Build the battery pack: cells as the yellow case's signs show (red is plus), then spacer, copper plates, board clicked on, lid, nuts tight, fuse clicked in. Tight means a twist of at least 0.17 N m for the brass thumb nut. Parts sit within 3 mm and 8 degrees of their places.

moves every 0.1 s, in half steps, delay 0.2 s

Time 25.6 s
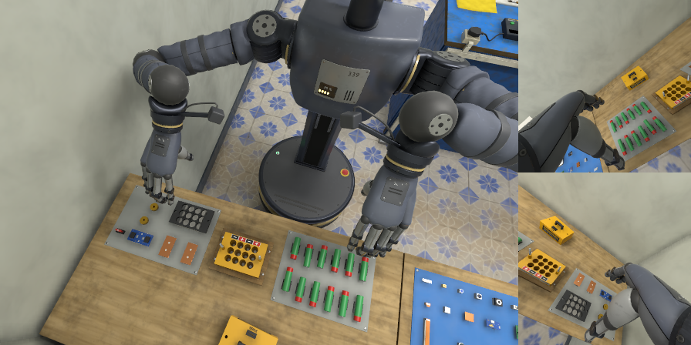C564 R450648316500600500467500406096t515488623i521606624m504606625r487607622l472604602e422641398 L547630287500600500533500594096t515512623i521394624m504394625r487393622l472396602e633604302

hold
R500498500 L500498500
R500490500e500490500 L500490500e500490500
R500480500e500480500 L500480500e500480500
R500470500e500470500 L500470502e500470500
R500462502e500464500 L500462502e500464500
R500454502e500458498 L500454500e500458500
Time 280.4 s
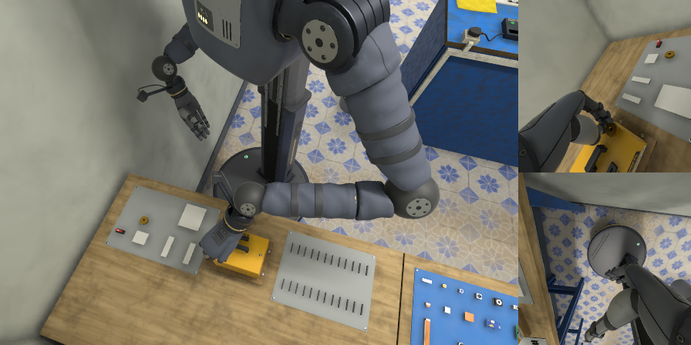C564 R448694380562537430479593531096t515488623i521606624m504606625r487607622l472604602e473629467 L471685285500600499575501566000t508450619i524447625m507443627r490457556l478458551e570623297

L506488509t507507503i499503499m499506497r500501502l501500501
L502492508t506506503r500501503l501501502
Lt505505503m500504498r500501503l501501503
Lt505505502i499502499r500501503l500501503
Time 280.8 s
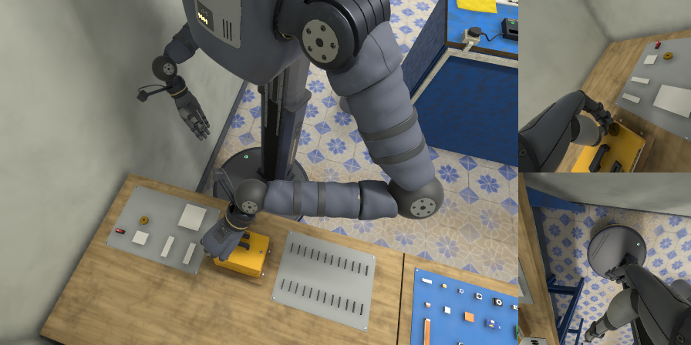C564 R449694380561537430479593531096t515488623i521606624m504606625r487607622l472604602e473629467 L472683285500600500575500566000t510454621i524446626m506444626r490458558l479459552e571622296

Lt505505502r500501503l500501503
L500500502500500500500r500501503
Ll500500502
hold
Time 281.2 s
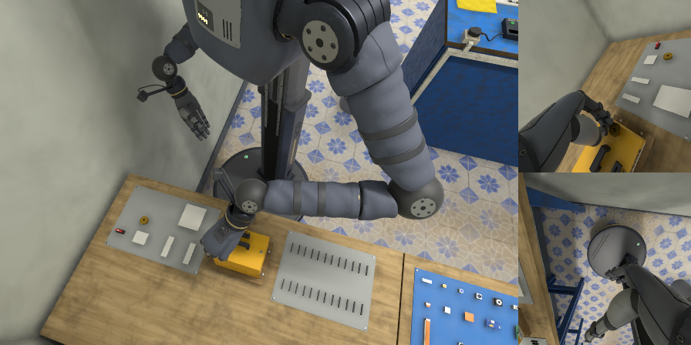C564 R449694380561537430479593531096t515488623i521606624m504606625r487607622l472604602e473629467 L472683285500600500575500566000t511456622i524447625m507445626r490459562l478460556e571622296

Lr500500501
hold
Lt504505502i500501500m500501499l501501501
Lt504510502i501494500m500495499r500500501
Lt504517502i501487500m500488499r500500502l500500502
Lt504518502i500485500m500486500l500500502
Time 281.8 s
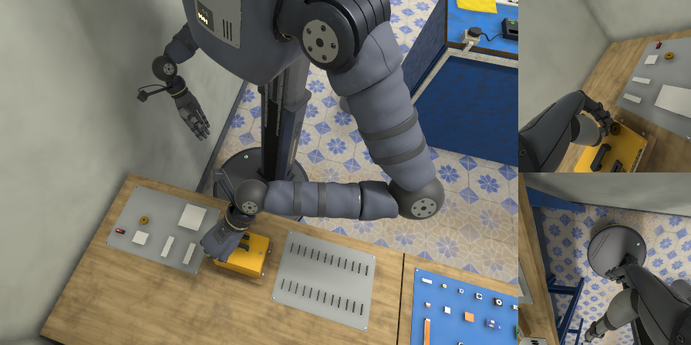C564 R449694380561537430479593531096t515488623i521606624m504606625r487607622l472604602e473629467 L472682285500600499575500566000t511458623i524445625m507444625r490460563l479461558e571622296

Lt504513501r500500502
Lt501505500
hold
hold
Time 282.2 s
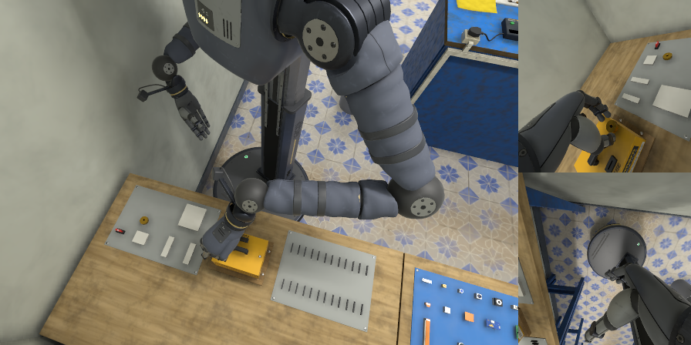C564 R449694380561537430479593531096t515488623i521606624m504606625r487607622l472604602e473629467 L472683286500600500575500566030t515476624i524431625m507431625r490460566l479461560e571622296

hold
L499498504
L499498506
hold
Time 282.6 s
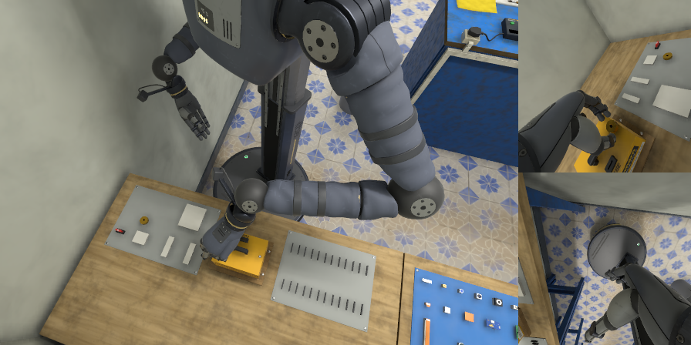C564 R449694380561537430479593531096t515488623i521606624m504606625r487607622l472604602e473629467 L472682286500600500575500566031t515476624i524431625m507430625r490460566l479461560e571622296

hold
L500498500
hold
hold
L500498500
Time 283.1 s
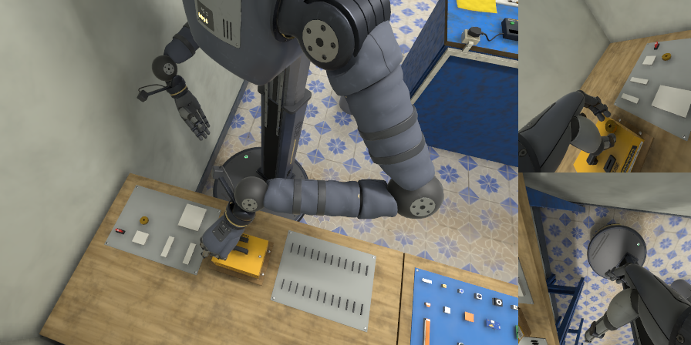C564 R449694380561537430479593531096t515488623i521606624m504606625r487607622l472604602e473629467 L472682286500600500575500566031t515476624i524431625m507430625r490460566l479461560e571622296

hold
hold
hold
L497500496500462500500
L497502494500422500500
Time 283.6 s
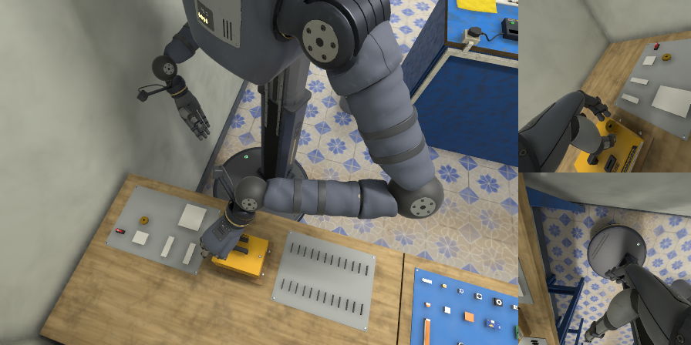C564 R449694380561537430479593531096t515488623i521606624m504606625r487607622l472604602e473629467 L472682286500600500575500566031t515476624i524431625m507430625r490460566l479461560e571622296

L498504498500404498500e433588578
L498506500500410498500
L498510500500442498500
L500518500
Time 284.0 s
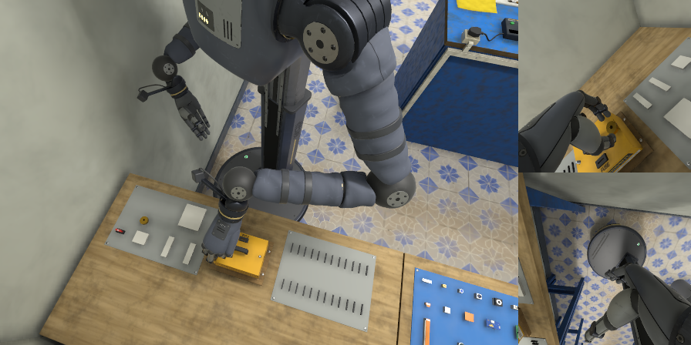C564 R449694380561537430479593531096t515488623i521606624m504606625r487607622l472604602e473629467 L471683286500600501525500597031t515476624i524430625m507430625r490460566l479461560e559638310

L502516498
L502512500
L500506502
hold
